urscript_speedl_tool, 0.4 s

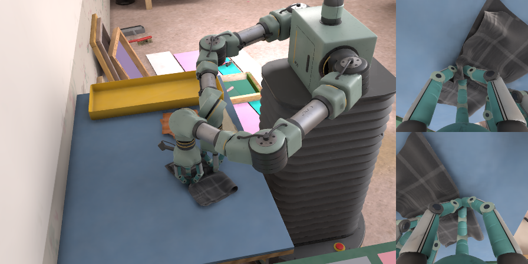R 7 945 1002, 0 100 0, 90 -1 -43, 1, tips 0 -6 146, 7 1 145, -10 7 147. L -81 946 943, -1 100 0, -8 0 100, 2, tips 0 10 146, 5 -4 147, -10 -4 146. Base. Camera 961, -3 62 78, 100 5 0

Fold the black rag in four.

speedl(in_tool([0.000, 0.000, -0.017, 0.00, 0.00, 0.00]), a=5) # right
rq_move(241) # right
set_thumb([0.000, 0.000, 0.000]) # right
set_index([0.000, 0.000, 0.000]) # right
set_middle([0.000, 0.000, 0.000]) # right
speedl(in_tool([0.000, 0.000, -0.021, 0.00, 0.00, 0.00]), a=5) # left
rq_move(240) # left
set_thumb([0.000, 0.000, 0.000]) # left
set_index([-0.001, 0.001, -0.002]) # left
set_middle([0.002, 0.000, -0.002]) # left
set_base([0.000, 0.000, 0.000])
